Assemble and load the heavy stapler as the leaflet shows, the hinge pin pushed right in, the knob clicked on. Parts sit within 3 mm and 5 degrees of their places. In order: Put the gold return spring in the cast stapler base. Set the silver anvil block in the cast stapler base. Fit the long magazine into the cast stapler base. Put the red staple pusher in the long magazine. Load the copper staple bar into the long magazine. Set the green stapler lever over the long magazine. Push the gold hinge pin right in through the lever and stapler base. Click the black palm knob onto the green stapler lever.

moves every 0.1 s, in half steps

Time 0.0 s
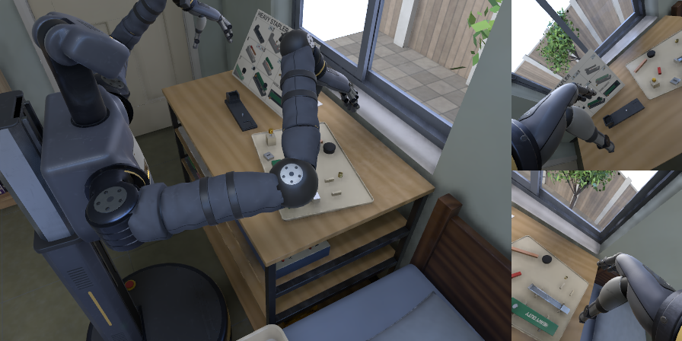C544 R541642459500600500594500535096t515488623i521606624m504606625r487607622l472604602e512626376 L459639554500600500406500465096t515512623i521394624m504394625r487393622l472396602e376643555

hold
B499500497
B498500490
B496500479
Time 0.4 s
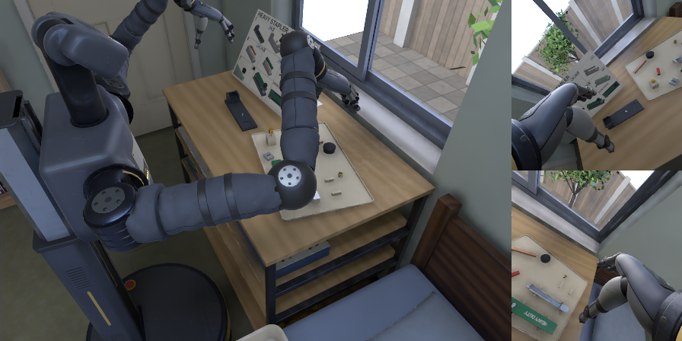C544 R542642456500600500594500533096t515488623i521606624m504606625r487607622l472604602e512626375 L461639553500600500406500467096t515512623i521394624m504394625r487393622l472396602e378643555

R500500496 B493500468
L502498496 B491500459
B489500450
L502500496 B487501442
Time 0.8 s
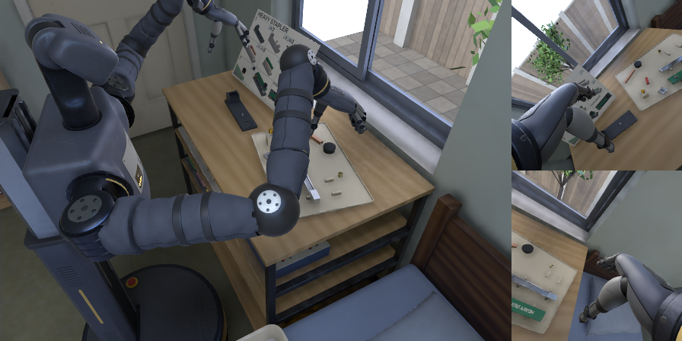C544 R542642435500600500598500520096t515488623i521606624m504606625r487607622l472604602e503626360 L474639541500600500402500480096t515512623i521394624m504394625r487393622l472396602e391643555

R501500498 L501500498 B486501435
B485501430
B484501426
R498498499 B483501422
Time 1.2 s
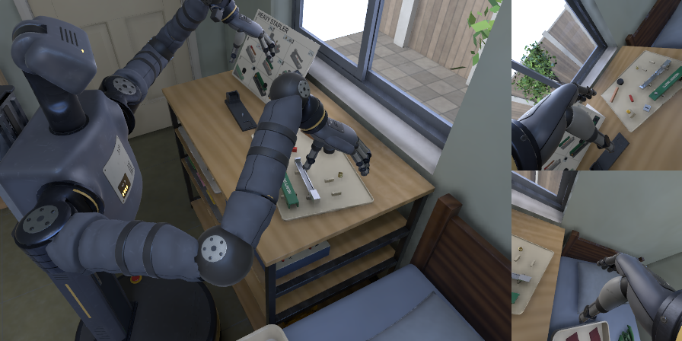C544 R536642401500600500600500499096t515488623i521606624m504606625r487607622l472604602e483626337 L493639520500600500400500501096t515512623i521394624m504394625r487393622l472396602e414643551

B482501420
R498498499 B482501419
B482501420
L501500498 B483501422
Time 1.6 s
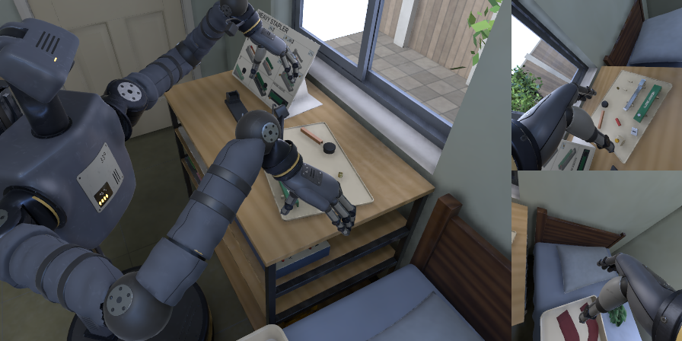C544 R521642366500600500597500475096t515488623i521606624m504606625r487607622l472604602e454626317 L508639491500600500403500525096t515512623i521394624m504394625r487393622l472396602e439643541

B484501426
B485501430
L499500502 B486501436
R499500502 B488501444
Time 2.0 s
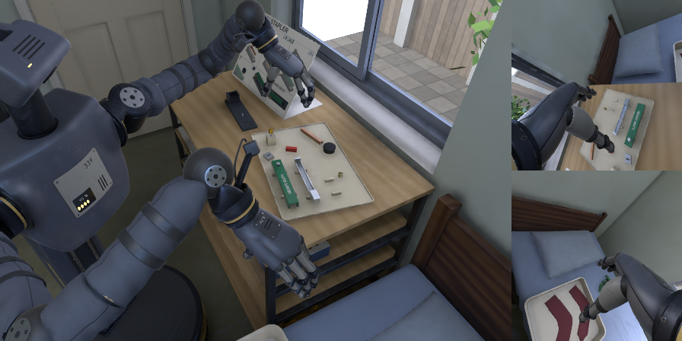C544 R503642340500600500590500456096t515488623i521606624m504606625r487607622l472604602e426626305 L515639465500600500410500544096t515512623i521394624m504394625r487393622l472396602e458643527

B489501453
R501500503 L501500503 B491501462
B494501471
R501500503 B496500481
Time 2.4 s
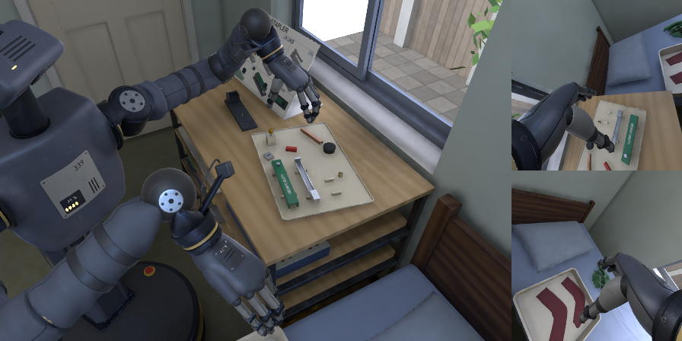C544 R490642328500600500584500446096t515488623i521606624m504606625r487607622l472604602e408626301 L516638451500600500416500554096t515512623i521394624m504394625r487393622l472396602e467643518

R504500502 L501500503
hold
hold
hold
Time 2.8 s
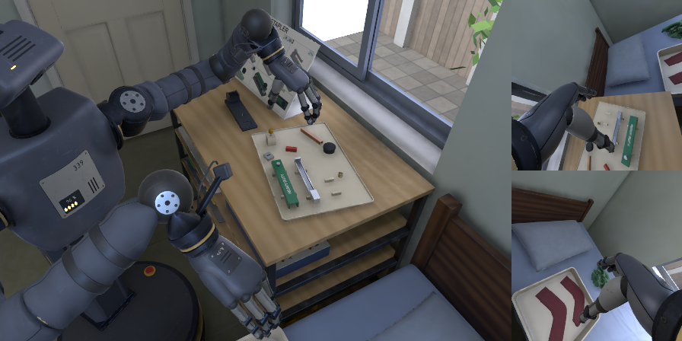C544 R490642328500600500584500446096t515488623i521606624m504606625r487607622l472604602e406626301 L516639451500600500416500554096t515512623i521394624m504394625r487393622l472396602e468643517

hold
hold
R500500500
hold
hold
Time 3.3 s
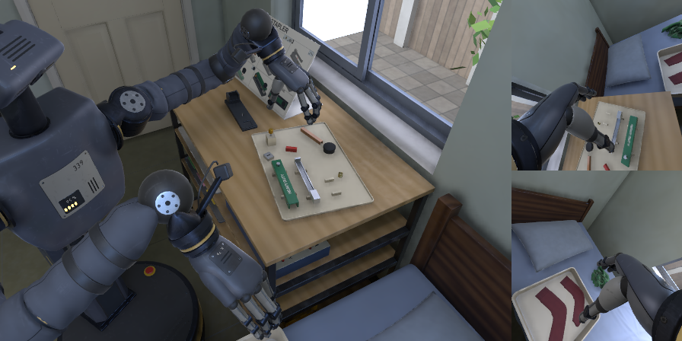C544 R490642328500600500584500446096t515488623i521606624m504606625r487607622l472604602e407626301 L516639451500600500416500554096t515512623i521394624m504394625r487393622l472396602e468643517

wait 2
Li499500500m500504500
Li498500500m500524497r500516501l500505502
Li496500500m501551480r500543492l502529507
Li495500500m502556456r502563465l506558492
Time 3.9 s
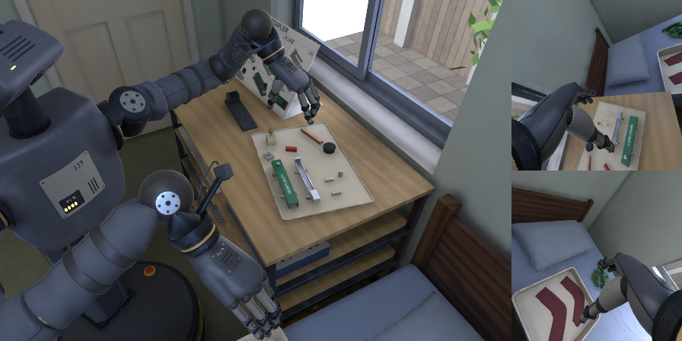C544 R490642328500600500584500446096t515488623i521606624m504606625r487607622l472604602e407626301 L516639451500600500416500554090t515512623i519394624m504419621r487411622l472404606e468643517

Lm502536456r503549448l507559464
Lm501513472r503524456l505535455
Lm501503491r501504479l501509468
Lm500501495l500500488
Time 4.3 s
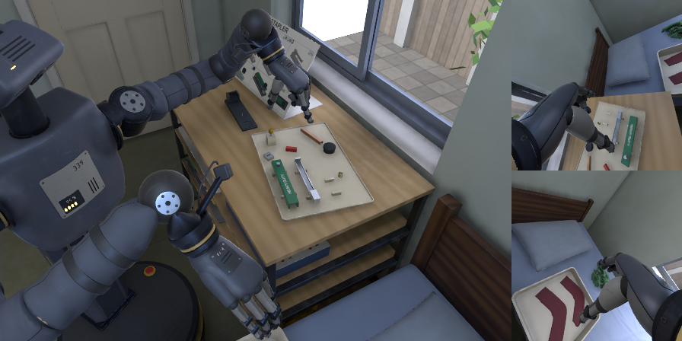C544 R490642328500600500584500446096t515488623i521606624m504606625r487607622l472604602e407626301 L516639451500600500416500554071t515512623i515396624m506456578r490460570l478461566e468643517

L500500500t500498501i500502501r500499496l501500494
L505508503t500490501i500511501
L513518506500498500500t500489501i500512501l500499497
L525538514500494500500t500486501i500512500r500500499
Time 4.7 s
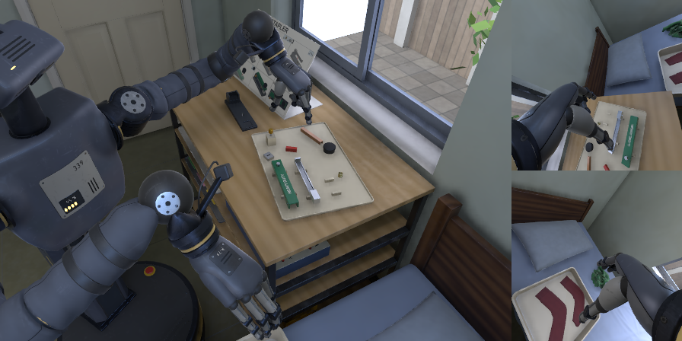C544 R490642328500600500584500446096t515488623i521606624m504606625r487607622l472604602e407626301 L518640451500600500416500554060t515506624i515406626m506456575r490459567l479461560e466642519

L539558520500490500500i500510500e432424550
L552574526500488500500t500495499i500511500e444426536
L561584531498486499500t500498498i500511500e468456516
L566594533498486499500t500492499i500510499e486482507
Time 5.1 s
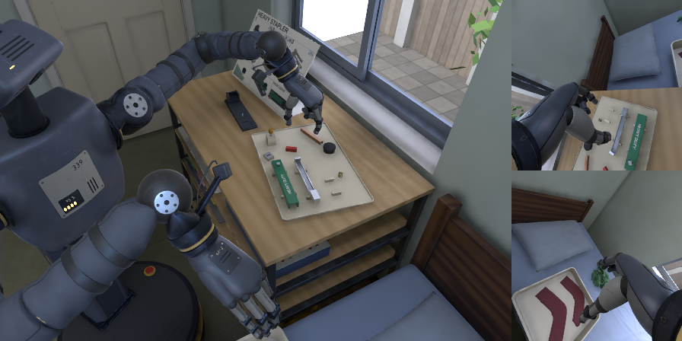C544 R490642328500600500584500446096t515488623i521606624m504606625r487607622l472604602e407626301 L526653456499600500412499548044t515496625i515417626m506456575r490460566l479461560e456630525

L567596536501486498500t500489500i500505500e500500500
L565594535501486498500t500489500i500503500e511518496
L564594534499484497500t500499500i500503500
L564594532499484497500t500490499i501514498m500500498r500500498l500500498
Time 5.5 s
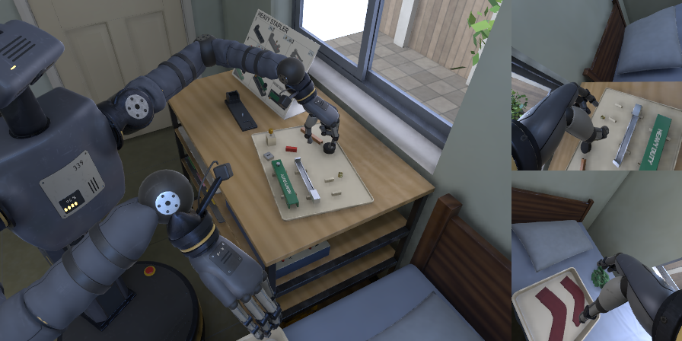C544 R490642328500600500584500446096t515488623i521606624m504606625r487607622l472604602e407626301 L542676464500600500407500537029t515485624i516425625m506456575r490460566l479461560e458633524

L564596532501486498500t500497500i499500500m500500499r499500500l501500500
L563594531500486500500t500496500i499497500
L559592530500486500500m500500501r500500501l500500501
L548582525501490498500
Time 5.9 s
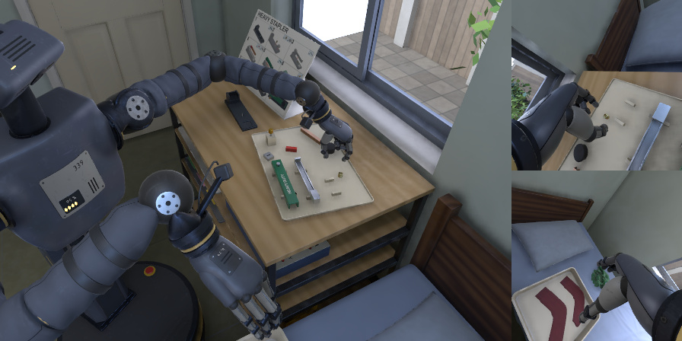C544 R490642328500600500584500446096t515488623i521606624m504606625r487607622l472604602e407626301 L555696471499600499404499527025t515481624i515426625m506456574r490460566l479461560e464645520

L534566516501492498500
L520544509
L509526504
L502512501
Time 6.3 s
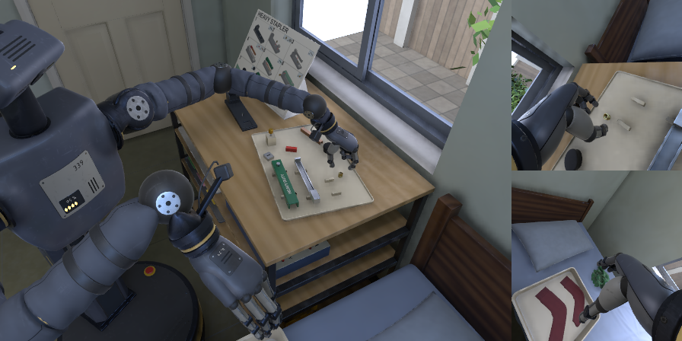C544 R490642328500600500584500446096t515488623i521606624m504606625r487607622l472604602e407626301 L560706473499600499403500524025t515481624i515425625m506457574r490460566l478461560e466651517

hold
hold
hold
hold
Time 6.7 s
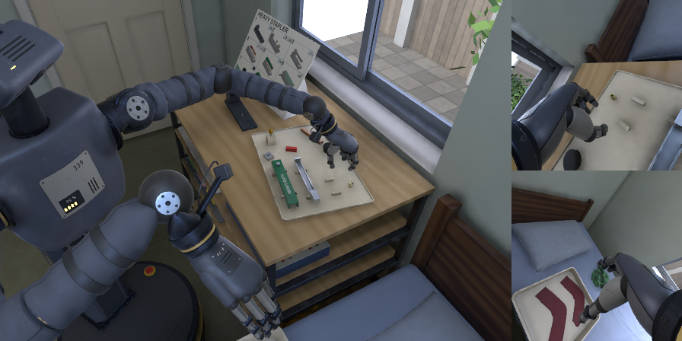C544 R490642328500600500584500446096t515488623i521606624m504606625r487607622l472604602e407626301 L560707473500600500403500524025t515481624i515425625m506457574r490460566l478461560e466651517

hold
hold
L502498501500492500500
L504496502500484500500
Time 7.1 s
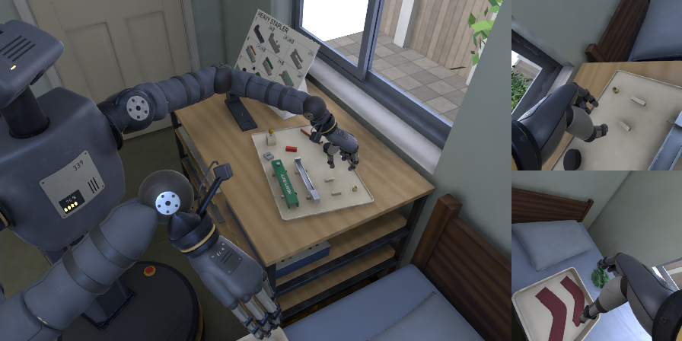C544 R490642328500600500584500446096t515488623i521606624m504606625r487607622l472604602e407626301 L561707473500600500402500521025t515481624i515425625m506457574r490460566l478461560e466652517

L508494502500472500500
L510494502500460500500
L514492504500448500500
L515488505503440499500
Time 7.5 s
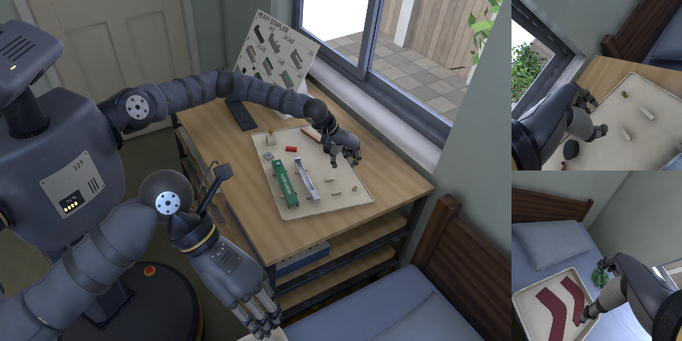C544 R490642328500600500584500446096t515488623i521606624m504606625r487607622l472604602e407626301 L562706474500600499400500499025t515481624i515425625m506457574r490460566l478461560e469655514

L515488505503438499500
L515490505500438500500
L517490506500438500500
L517492506502438501500
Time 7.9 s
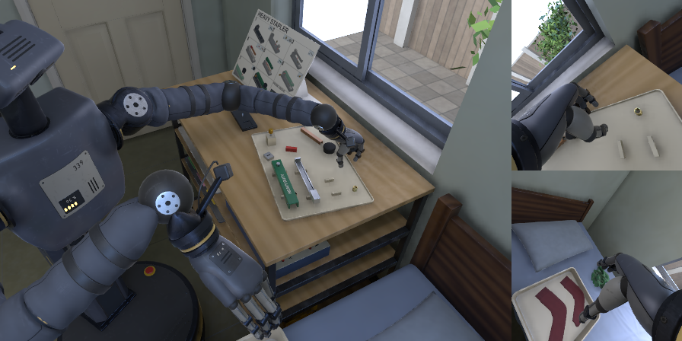C544 R490642328500600500584500446096t515488623i521606624m504606625r487607622l472604602e407626301 L566703475500600499414500449025t515481624i515425625m506457574r490460566l478461560e475661505

L515496505502438501500
L516498503502438501500
L516504503502438501500
L515508505500438500500
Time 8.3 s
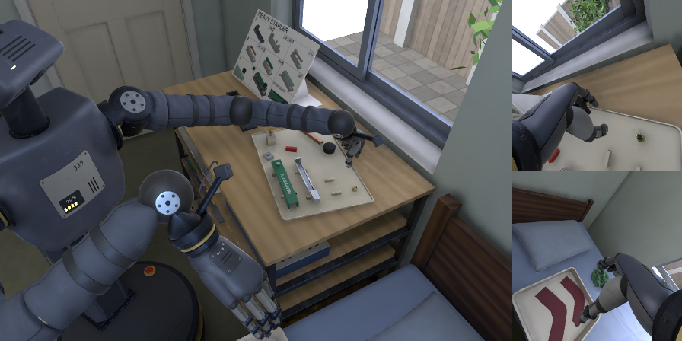C544 R490642328500600500584500446096t515488623i521606624m504606625r487607622l472604602e407626301 L570702476500600500441500419025t515481624i515425625m506457574r490460566l478461560e483665490

L517510506500438500500
L515510505502442501500
L510508502502456501500
L506504501503472499500
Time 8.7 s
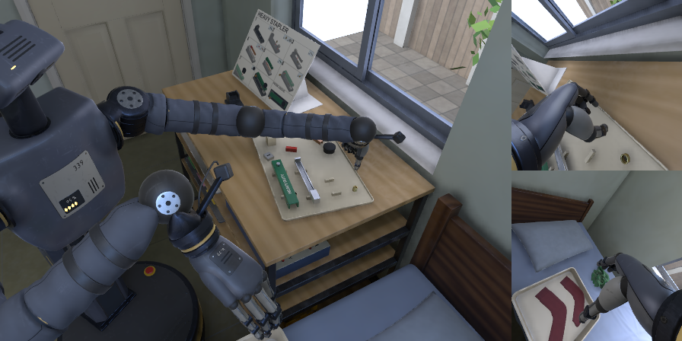C544 R490642327500600500584500446096t515488623i521606624m504606625r487607622l472604602e407626301 L573705478500600500484500401025t515481624i515425625m506457574r490460566l478461560e490661472

L505502503501478498500
L505504503500480500500
L506504501500482500500
L503502499502484501500e514438423
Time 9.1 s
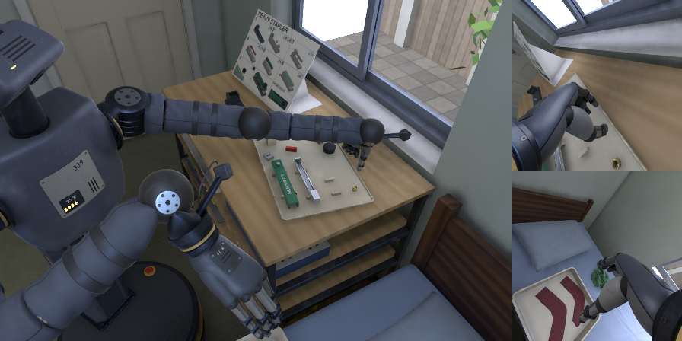C544 R490642328500600500584500446096t515488623i521606624m504606625r487607622l472604602e407626301 L574706478500600500500500400025t515481624i515425625m506457574r490460566l478461560e493654461

L497498501503488499500e508450440
hold
L499498502500500500500
L501502503
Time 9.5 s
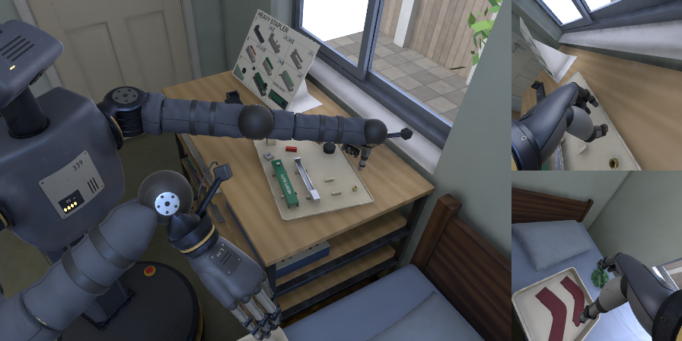C544 R490642328500600500584500446096t515488623i521606624m504606625r487607622l472604602e407626301 L574705478500600501505501400025t515481624i515425625m506457574r490460566l478461560e494648453

hold
hold
L501498494500506500500t500501500i500499500e499530530
L499492488500512500500e487556565
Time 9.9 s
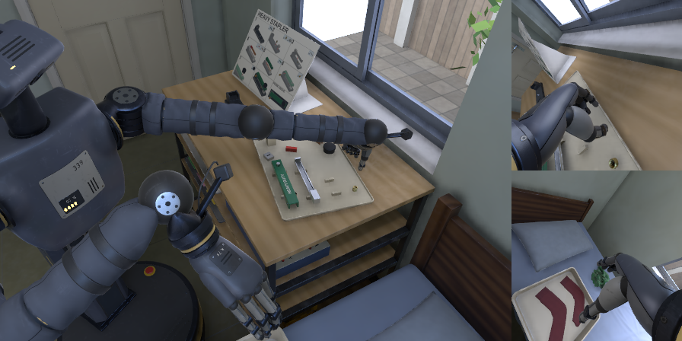C544 R490642327500600500584500446096t515488623i521606624m504606625r487607622l472604602e407626301 L574705477500600501503501400025t515481624i515425625m506457574r490460566l478461560e494650456

L493486481500524500500e482562582
L490482469500536500500
L488482459499546502500
L487486452497552501500
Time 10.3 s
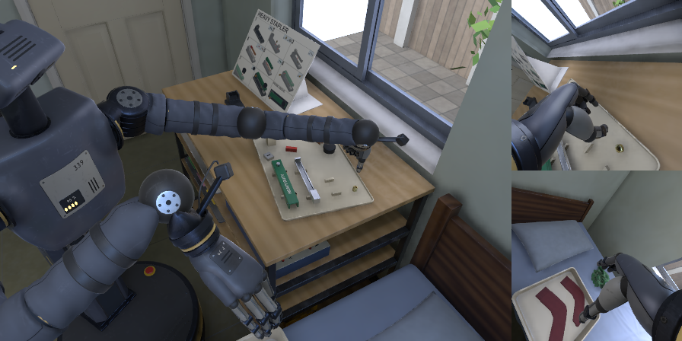C544 R490642328500600500584500446096t515488623i521606624m504606625r487607622l472604602e407626301 L573702472500600501478501402026t515482624i515424625m506456574r490460566l478461560e490661471

L487500452497554501500
L488514455499554502500
L491522458500548500500
L492524465500540500500
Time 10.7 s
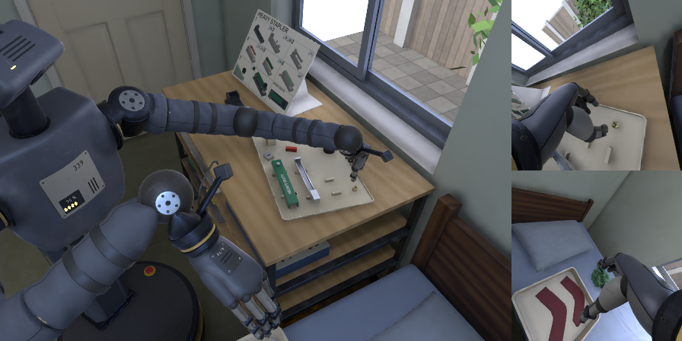C544 R490642328500600500584500446096t515488623i521606624m504606625r487607622l472604602e407626301 L570703463500600501446501416026t515482624i515424625m506456574r490460566l478461560e486667481

L494518475499528502500
L496510485497518501500
L499504493498508499500
hold
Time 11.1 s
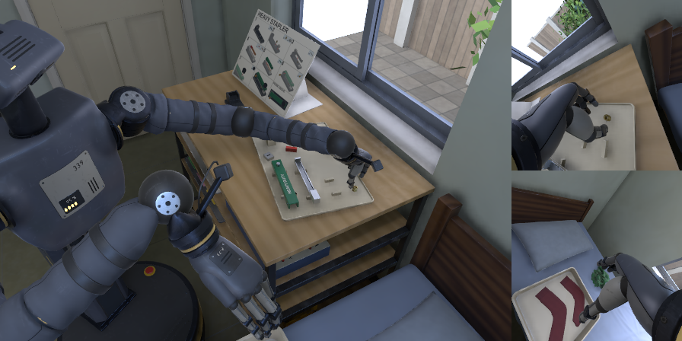C544 R490642328500600500584500446096t515488623i521606624m504606625r487607622l472604602e407626301 L569707458500600500431500427026t515482624i515424625m506456574r490460566l478461560e484669483

hold
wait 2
L500504500t500495500i500505500
L500510500
L499518497t500495500
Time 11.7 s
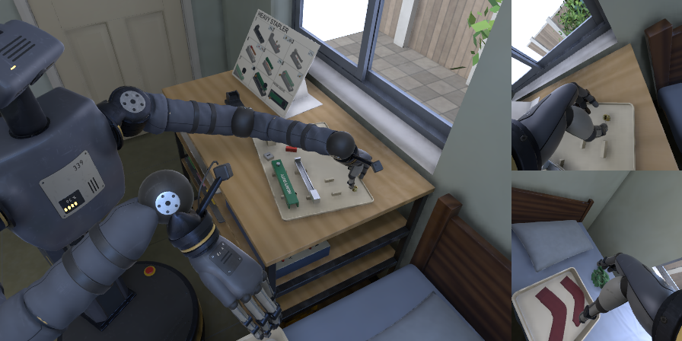C544 R490642328500600500584500446096t515488623i521606624m504606625r487607622l472604602e407626301 L570707458500600500431500427024t515480624i515426625m506457574r490460566l478461560e484669483

L499524497t500496500i500504500e499502502
L499526497t500496500i500504500
L500522500t500496500i500504500
L500518500t500496500i500504500
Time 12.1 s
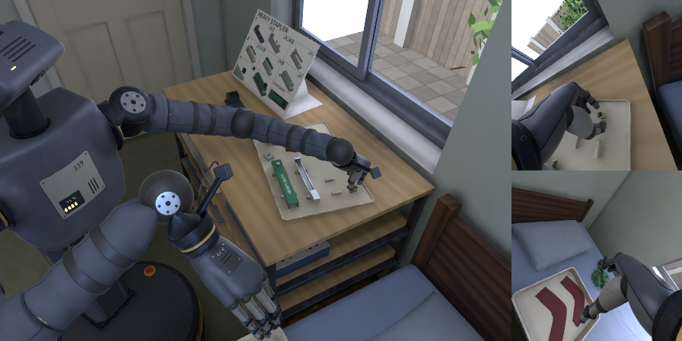C544 R490642328500600500584500446096t515488623i521606624m504606625r487607622l472604602e407626301 L569713457500600500431500427016t515475624i515431625m506457574r490460566l478461560e484670483

L500510500t500496500i500504500
L500504500t500496500i500504500
Lt500496500i500505500
Lt499496500i500505500
